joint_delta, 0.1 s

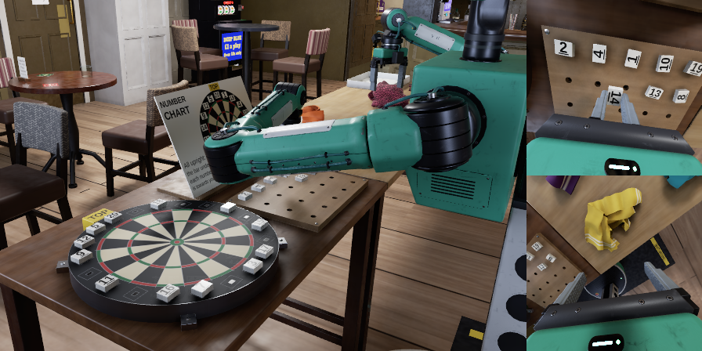R joints 104 91 -78 122 -76 112 -118, 393 -480 255, -1 0 -100, -48 -88 0, 110. L joints 76 13 -79 99 76 -99 82, 529 -45 69, 1 0 -100, -3 -100 0, 25. Torso joints 575. Base. Camera -64 1085 545, 47 -80 -37, -86 -52 2

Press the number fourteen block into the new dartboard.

R500500500500500501500500 L498571520541512488546475 B500500500
